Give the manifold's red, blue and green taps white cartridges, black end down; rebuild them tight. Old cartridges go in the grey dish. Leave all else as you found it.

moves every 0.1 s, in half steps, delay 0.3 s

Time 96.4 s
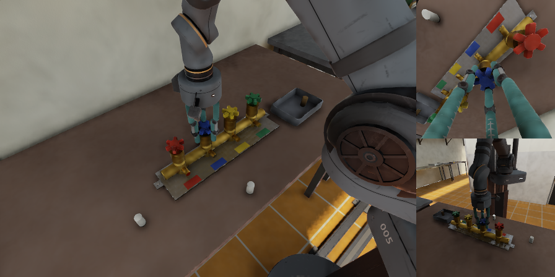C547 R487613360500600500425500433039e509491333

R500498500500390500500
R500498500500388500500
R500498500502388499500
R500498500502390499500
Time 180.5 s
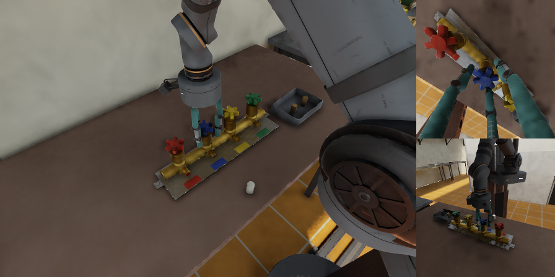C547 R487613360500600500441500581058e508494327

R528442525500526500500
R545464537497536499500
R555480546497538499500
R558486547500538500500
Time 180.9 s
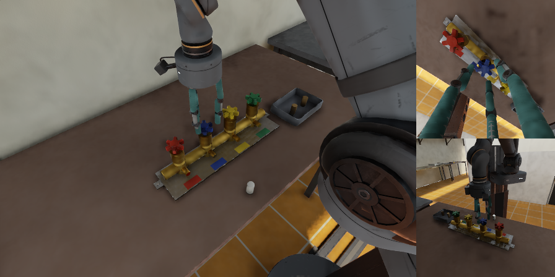C547 R488598361499600501445499583058e512486322

R559492544500538500500
R557494545500538500500
R558496547499538498500
R558498547499538498500
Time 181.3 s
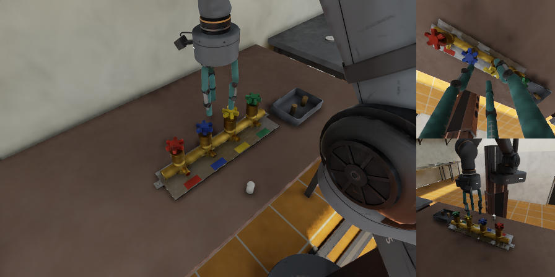C547 R499592370499600500469500595058e519484326

R558500547502538499500
R558502547502536499500
R555508546500536500500
R549516542500536500500
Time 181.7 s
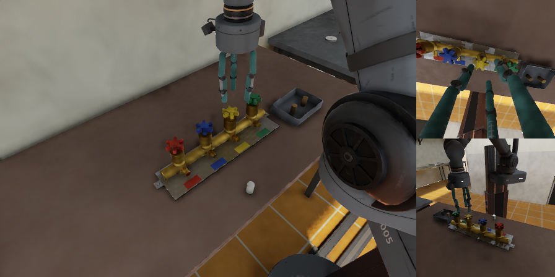C547 R511591380500600499498501600058e526486333

R535524530502530499500
R521524517502520499500
R509514505
R503504501500502500500
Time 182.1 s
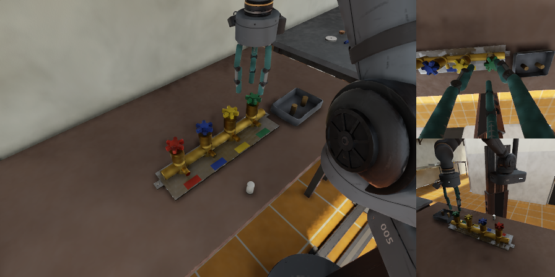C547 R523593390500600499525501597058e532489340

hold
hold
R497522499
R499544498
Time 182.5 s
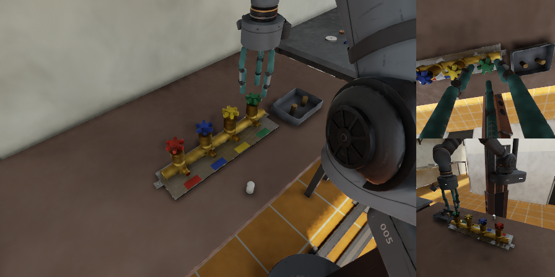C547 R526596392500600499534501594058e534491343

R500564500502502499500
R500570500
R499556498500502500500
R500536500
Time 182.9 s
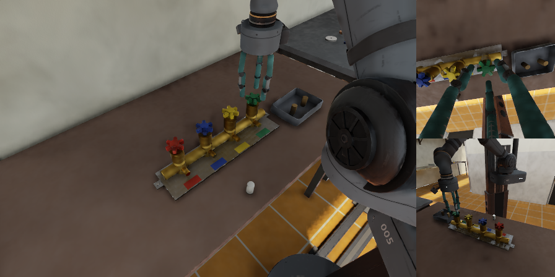C547 R526601392500600499534501594058e533494344

R501516502
hold
R500500500
hold
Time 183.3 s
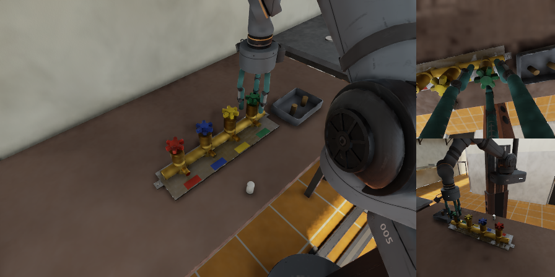C547 R526613392500600499536500593058e532500348

R500500500500500500460
R500500500500500500460
R500500500500500500460
R500500500500500500460
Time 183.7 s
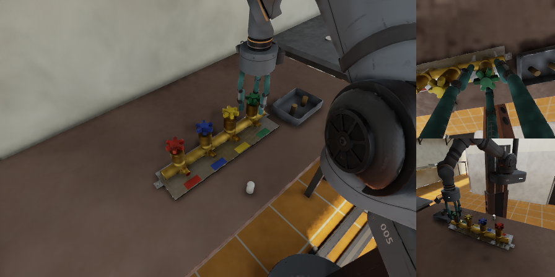C547 R526613392500600500536500593058e532501348

R500500500500500500460
R500500500501500502490
R500500500501500502490
R500500500500502500490
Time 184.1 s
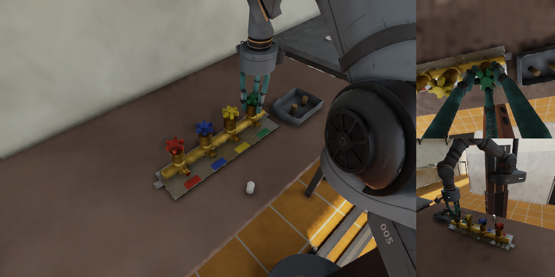C547 R526613392500600500536500593040e532501348

R500500500502496499500
R500500500500466500500
R500500500500432500500
R500500500500406500500
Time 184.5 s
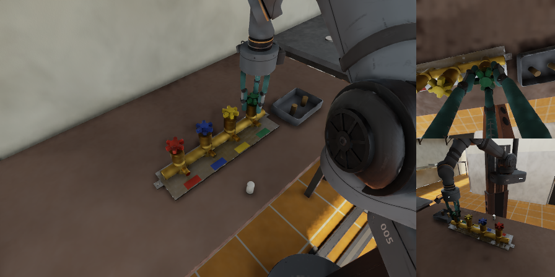C547 R526613392500600500535500594039e533501348

R498500501500394500500
R498500501500390500500
R498500501500390500500
R498500501500388500500
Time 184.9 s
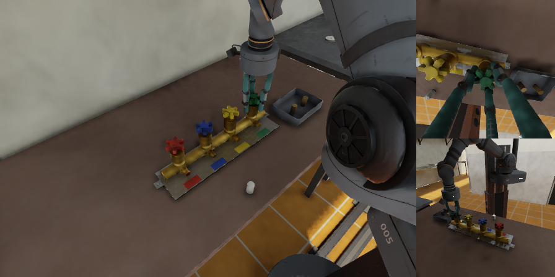C547 R526613392500600500483500599039e533500349

R498500501500390500500
R498500501500388500500
R498500501500388500500
R498500501500390500500
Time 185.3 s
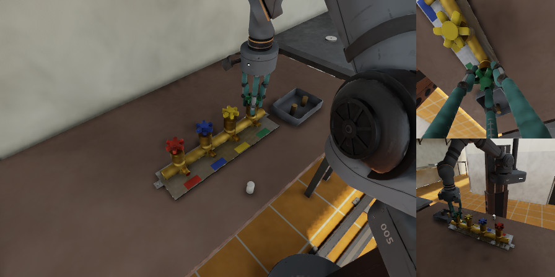C547 R526613392500600500416500554039e534498351

R500500500500390500500
R500500500500390500500
R500500500500390500500
R498500501500388500500
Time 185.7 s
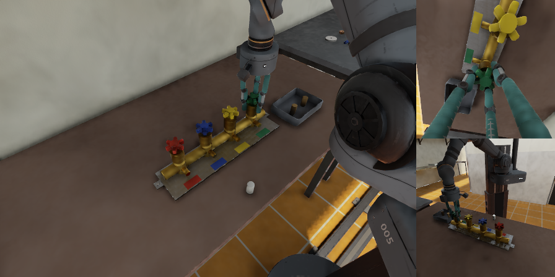C547 R526613392500600500404500474039e535496352

R498500501500388500500
R498500501500390500500
R500500500500388500500
R500500500500388500500
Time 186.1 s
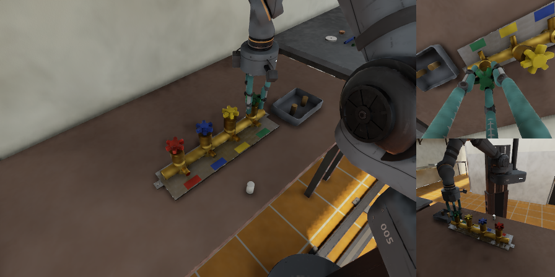C547 R526613392500600500454500411039e536495354

R500500500500390500500
R500500500500390500500
R500500500500390500500
R500500500500400500500
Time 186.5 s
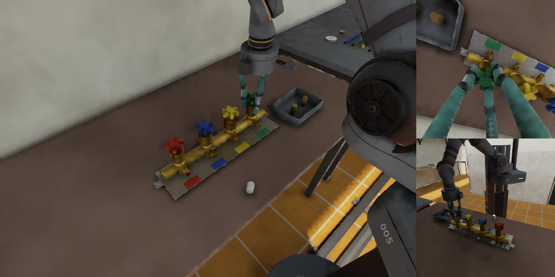C547 R526613392500600500535500406039e537494355

R500500500500418500500
R500500500500452500500
hold
hold
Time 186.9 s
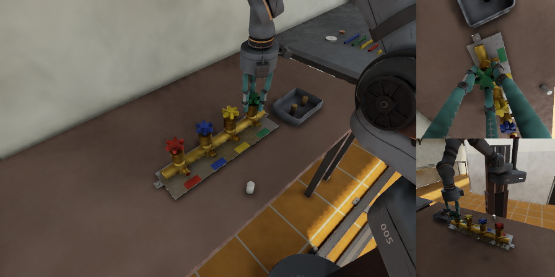C547 R526613392500600500590500457039e539494356

hold
R500500500500500500519
hold
hold
hold
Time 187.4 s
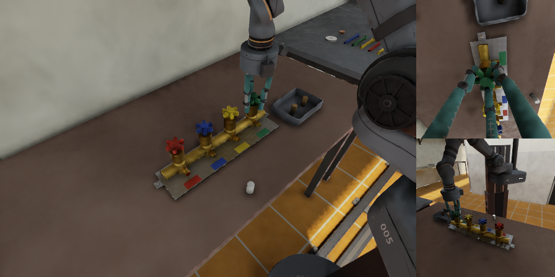C547 R526613392500600500595500470039e539494357

hold
hold
R500500500500520500500
R500500500500556500500
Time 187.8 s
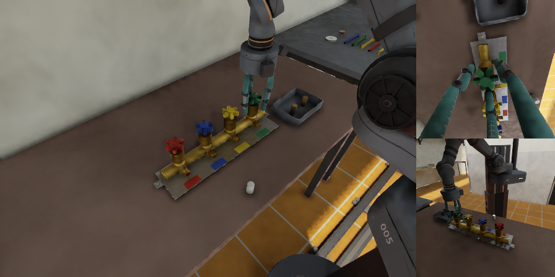C547 R526613392500600500596500470058e539494357

R498500501500584500500
R500500500500602500500
R500500500500608500500
R500500500500610500500
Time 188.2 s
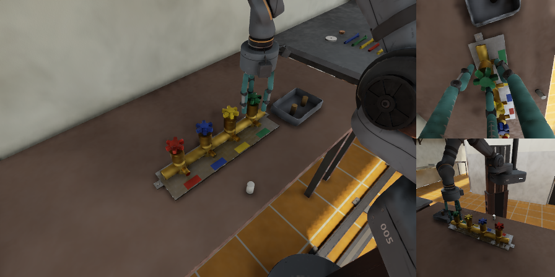C547 R526613392500600500588500453058e539494356

R500500500500610500500
R500500500500610500500
R500500500500610500500
R500500500499610498500
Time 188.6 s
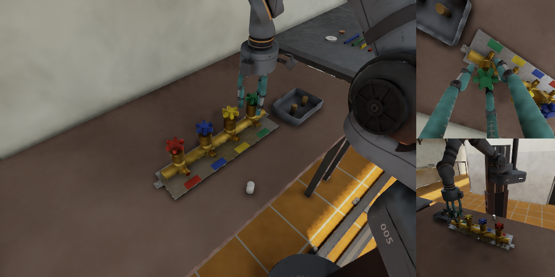C547 R526613392499600500528500404058e537494355

R500500500499612498500
R500500500502610499500
R499500498502610499500
R500500500500610500500
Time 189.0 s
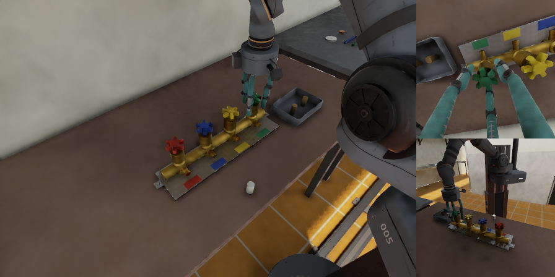C547 R526613392500600500449500414058e536495354

R500500500500612500500
R500500500500610500500
R500500500502610499500
R500500500502612499500
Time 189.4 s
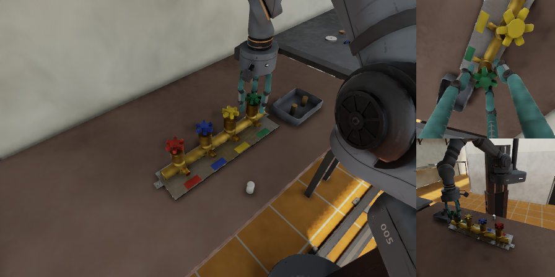C547 R526613392500600500402500480058e535496352

R500500500500610500500
R500500500500610500500
R501500502502610499500
R500500500502610499500
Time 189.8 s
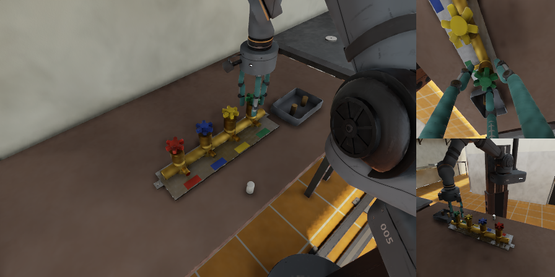C547 R526613392500600500420500559058e534498350

R500500500500610500500
R500500500500610500500
R500500500500606500500
R500500500502596499500
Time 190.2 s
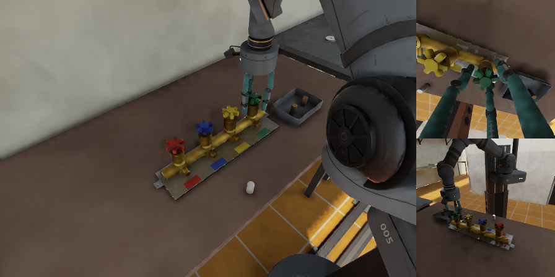C547 R526613392500600500490500599058e533500349

R499500498502570499500
R500500500500534500500
hold
hold
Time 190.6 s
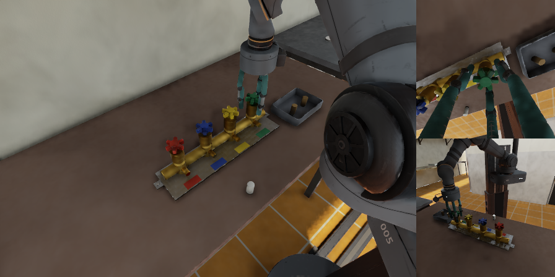C547 R526613392500600500563500578058e532501347

hold
R500500500500498500460
R500500500500500500460
R500500500500500500460
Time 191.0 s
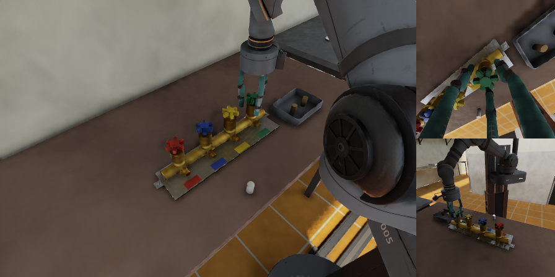C547 R526613392500600500574500567058e532502347

R500500500500500500460
R500500500500500500460
R500500500500500500460
hold
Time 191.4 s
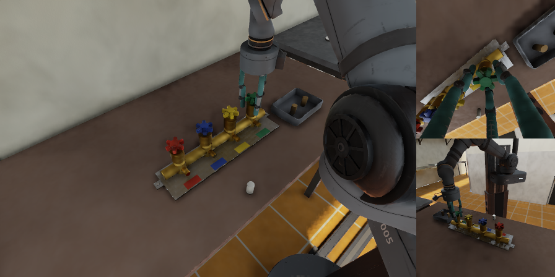C547 R526613392500600500574500568046e532502347

hold
R500500500500480500500
R500500500500444500500
R500500500500416500500
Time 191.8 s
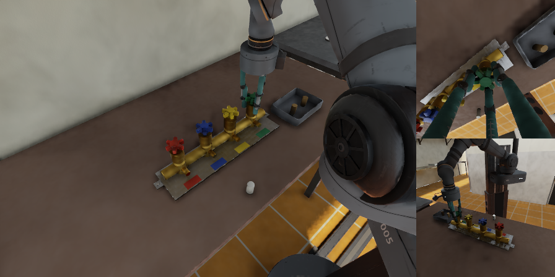C547 R526613392500600500574500568039e532502347

R500500500500400500500
R500500500500392500500
R500500500500388500500
R500500500500388500500
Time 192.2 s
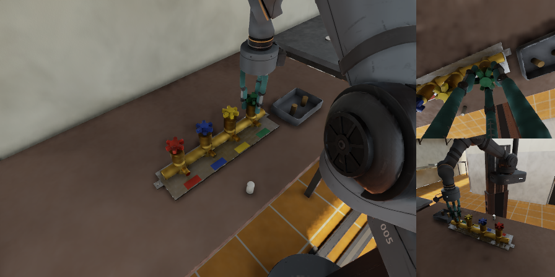C547 R526613392500600500545500589039e533501347

R500500500500388500500
R500500500500390500500
R500500500500388500500
R500500500500390500500
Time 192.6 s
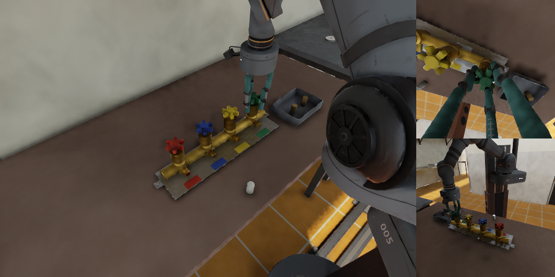C547 R526613392500600500465500594039e533499349

R500500500500390500500
R500500500500390500500
R500500500500390500500
R500500500500388500500
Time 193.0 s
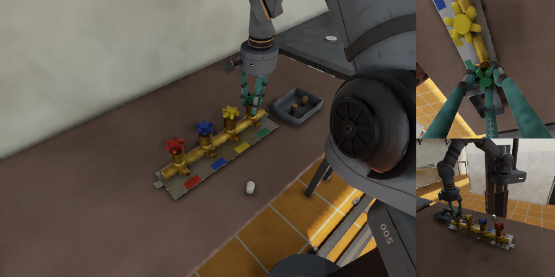C547 R526613392500600500407500537039e534497351

R500500500500388500500
R500500500500388500500
R500500500500388500500
R500500500500390500500
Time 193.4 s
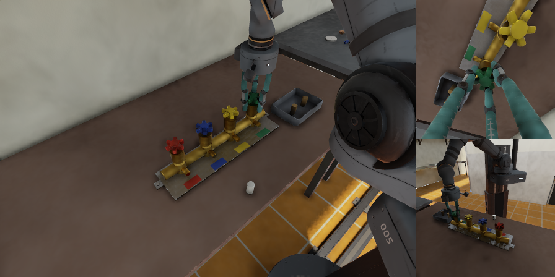C547 R526613392500600500410500457039e535496352

R500500500500390500500
R500500500500390500500
R500500500500388500500
R500500500500388500500
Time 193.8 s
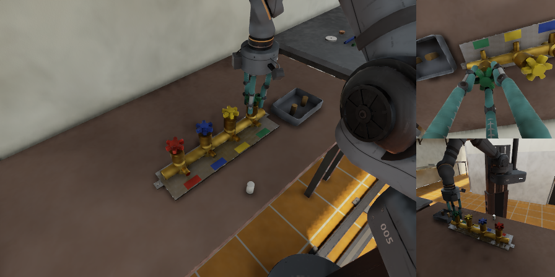C547 R526613392500600500472500404039e536495354

R500500500502390499500
R500500500502394499500
R500500500500402500500
R500500500500430500500
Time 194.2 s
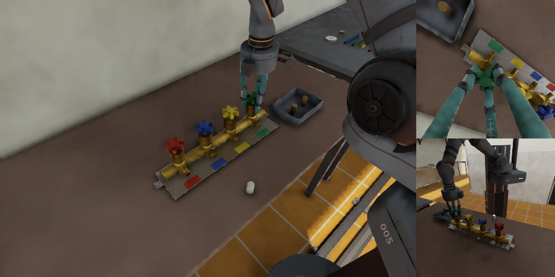C547 R526613392500600500552500414039e538494355

R500500500500468500500
hold
hold
R500500500500500500519
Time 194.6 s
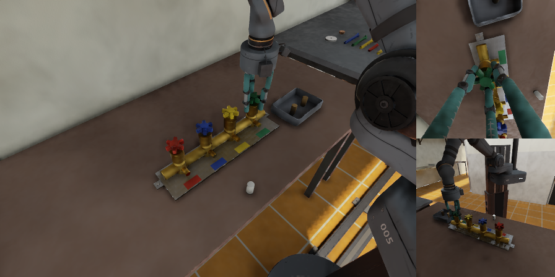C547 R526613392500600500594500467039e539493356

hold
hold
hold
hold
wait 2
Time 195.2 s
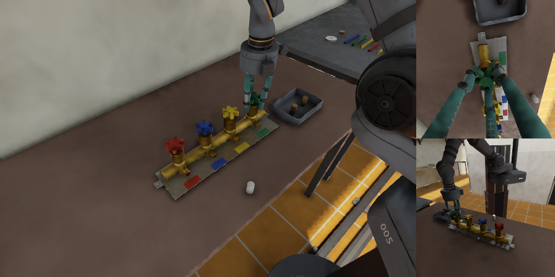C547 R526613392500600500595500470039e539493356

hold
R500500500500506500500
R500500500500536500500
R500500500500570500500
